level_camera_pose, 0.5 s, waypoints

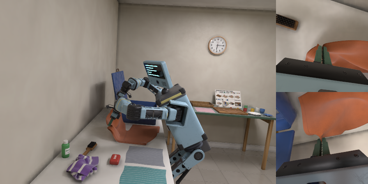R -183 429 1894, -43 90 3, -6 0 -100, 4. L -203 536 1568, -41 91 3, 5 -1 100, 4. Base. Camera 662, 1 16 99, 100 -6 0
R454607723457590503494500400004 L449634642459591503505499600004 B500500500

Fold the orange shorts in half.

R455607724458591503494500400006 L449634642459591503505500600000 B499500500
